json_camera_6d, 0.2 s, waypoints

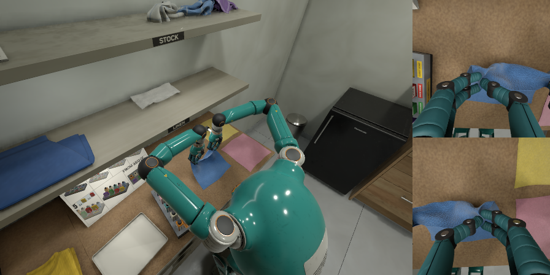R 41 66 1131, -11 67 74, 71 -47 53, 0, tips 0 -6 143, 12 7 145, -12 6 145. L -57 130 1057, -10 67 74, 71 -47 53, 0, tips 0 6 143, 12 -7 145, -12 -7 145. Base. Camera 949, 5 -71 -70
{"right": {"position": [0.041, 0.066, 1.131], "rotation": [-0.696, -0.579, 0.425, 0.710, -0.467, 0.527], "gripper": 0.000, "thumb": [0.000, -0.006, 0.143], "index": [0.012, 0.007, 0.145], "middle": [-0.012, 0.006, 0.145]}, "left": {"position": [-0.057, 0.130, 1.057], "rotation": [-0.700, -0.573, 0.425, 0.707, -0.473, 0.526], "gripper": 0.000, "thumb": [0.000, 0.006, 0.143], "index": [0.012, -0.007, 0.145], "middle": [-0.012, -0.007, 0.145]}, "base": [0.000, 0.000, 0.000]}

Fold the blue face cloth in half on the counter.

{"right": {"position": [0.018, 0.065, 1.163], "rotation": [-0.695, -0.583, 0.421, 0.711, -0.468, 0.526], "gripper": 0.000, "thumb": [0.000, 0.009, 0.135], "index": [0.012, -0.006, 0.139], "middle": [-0.012, -0.007, 0.139]}, "left": {"position": [-0.082, 0.129, 1.089], "rotation": [-0.699, -0.578, 0.421, 0.707, -0.472, 0.526], "gripper": 0.000, "thumb": [0.000, -0.008, 0.135], "index": [0.012, 0.004, 0.140], "middle": [-0.012, 0.003, 0.139]}, "base": [-0.001, 0.000, 0.000]}
